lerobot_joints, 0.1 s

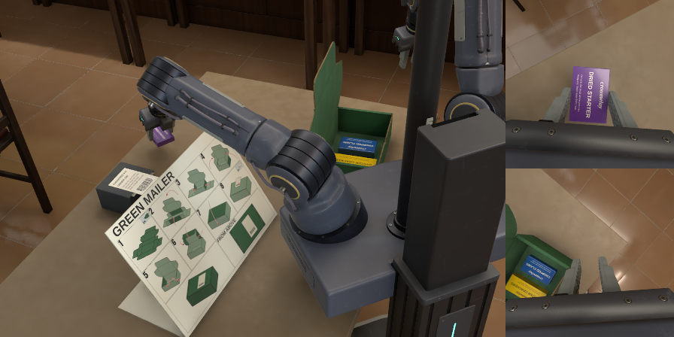R joints -26 27 -44 107 2 33 -15, 486 -295 223, 26 -2 -97, 0 -100 2, 26. L joints 31 61 22 64 -58 35 25, 670 402 75, 41 9 -91, 21 -98 0, 54. Torso joints 570. Base. Camera -784 532 1093, 74 -20 -64, -33 -94 -8
{"right_j1.pos": -26.1, "right_j2.pos": 27.0, "right_j3.pos": -43.5, "right_j4.pos": 106.7, "right_j5.pos": 1.7, "right_j6.pos": 33.2, "right_j7.pos": -14.9, "right_grip.pos": 23, "left_j1.pos": 31.4, "left_j2.pos": 60.8, "left_j3.pos": 22.2, "left_j4.pos": 64.2, "left_j5.pos": -58.0, "left_j6.pos": 35.2, "left_j7.pos": 24.9, "left_grip.pos": 49, "t1.pos": 570.1, "forward.pos": 0.0, "left.pos": 0.0, "turn_left.pos": 0.0}

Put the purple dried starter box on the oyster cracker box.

{"right_j1.pos": -26.1, "right_j2.pos": 27.0, "right_j3.pos": -43.5, "right_j4.pos": 106.7, "right_j5.pos": 1.7, "right_j6.pos": 33.2, "right_j7.pos": -14.9, "right_grip.pos": 23, "left_j1.pos": 28.1, "left_j2.pos": 53.5, "left_j3.pos": 20.9, "left_j4.pos": 73.7, "left_j5.pos": -58.4, "left_j6.pos": 34.9, "left_j7.pos": 30.2, "left_grip.pos": 44, "t1.pos": 570.1, "forward.pos": 0.0, "left.pos": 0.0, "turn_left.pos": 0.0}
